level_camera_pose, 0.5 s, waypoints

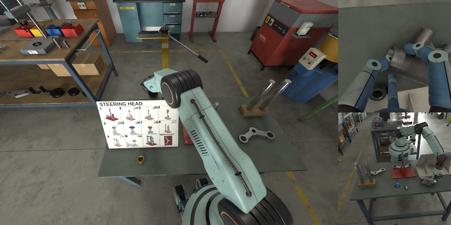R -75 703 577, 15 97 20, 84 -1 -54, 30, tips 0 9 136, 30 9 144, -28 10 144. Base. Camera 734, 0 81 59, 100 0 0
R481676394515597520584499446030t500500500i500500500m500500500 B500500500

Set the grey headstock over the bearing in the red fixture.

R481674394511597523584504446015t500504498i456490475m542489476
